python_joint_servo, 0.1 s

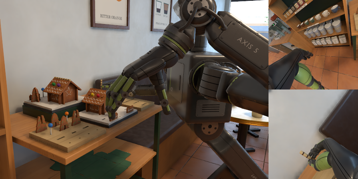R joints 151 128 -145 69 30 12 118, 382 -757 891, 100 8 0, 8 -100 0, 6, tips 15 35 125, 24 56 126, 6 56 126, -9 40 62, -21 39 56. L joints 99 101 -57 128 98 -91 28, 304 398 1086, 0 0 -100, -100 0 0, 96, tips 15 12 123, 21 -106 124, 4 -106 125, -13 -107 122, -28 -104 102. Torso joints 350. Base. Camera 382 860 1236, -14 -97 -22, -99 13 2
right.servo_j([2.641, 2.228, -2.527, 1.212, 0.531, 0.208, 2.066])
right.gripper.move(0.006)
right.move_thumb(0.015, 0.035, 0.125)
right.move_index(0.024, 0.056, 0.126)
right.move_middle(0.006, 0.056, 0.126)
right.move_ring(-0.009, 0.040, 0.062)
right.move_little(-0.021, 0.039, 0.056)
left.servo_j([1.732, 1.769, -0.993, 2.227, 1.705, -1.596, 0.487])
left.gripper.move(0.096)
left.move_thumb(0.015, 0.012, 0.123)
left.move_index(0.021, -0.106, 0.124)
left.move_middle(0.004, -0.106, 0.125)
left.move_ring(-0.013, -0.107, 0.122)
left.move_little(-0.028, -0.104, 0.102)
torso.move(0.350)
base.move(0.000, 0.000, 0.000)

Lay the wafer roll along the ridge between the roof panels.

right.servo_j([2.595, 2.206, -2.477, 1.259, 0.546, 0.171, 2.074])
right.gripper.move(0.000)
right.move_thumb(0.016, 0.042, 0.123)
right.move_index(0.023, 0.052, 0.125)
right.move_middle(0.006, 0.052, 0.124)
right.move_ring(-0.010, 0.040, 0.061)
right.move_little(-0.020, 0.039, 0.056)
